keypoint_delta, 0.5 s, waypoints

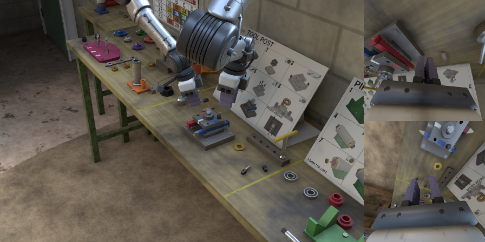R 134 614 1049, -11 99 3, 42 2 91, 25. L 40 737 1253, 30 95 -3, 8 1 100, 6. Base. Camera 818, 0 55 84, 100 1 0

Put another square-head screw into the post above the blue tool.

R497482568444483508430484513 L450473483574461484574462496 B500500500
